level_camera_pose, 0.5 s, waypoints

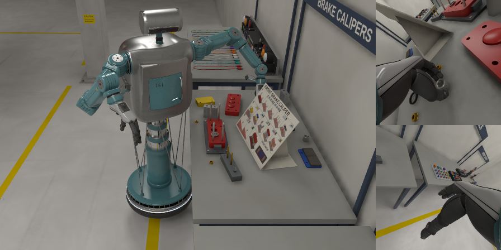R -220 757 1136, 0 100 0, 65 0 -76, 96, tips 15 -12 123, 21 106 124, 4 106 125. L 451 1042 1906, 0 100 0, 1 0 100, 35, tips 15 -21 124, 24 -70 125, 6 -71 125. Base. Camera 1074, 1 53 85, 100 -1 0
R445689534500600500565500424096t500500500i500500500m500500500 L613760726500600500501500600035t500500500i500500500m500500500 B500500500

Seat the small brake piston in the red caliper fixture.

L613760727500600500501500600021t500494500i500508500m500509500
